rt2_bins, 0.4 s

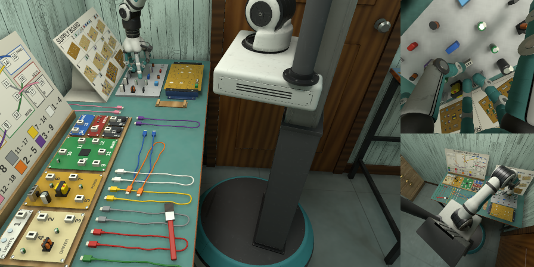R 638 -183 842, 0 0 -100, 96 28 0, 20, tips 0 -18 147, 112 -37 129, 11 15 147, -10 14 147, -112 -36 130. Base. Camera -31 914 1461, 24 -74 -62, -95 -32 1

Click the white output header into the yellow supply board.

0 128 128 121 128 128 128 222 128 128 128 128 128 128 128 128 128 128 128 128 128 128 128 128 128 128
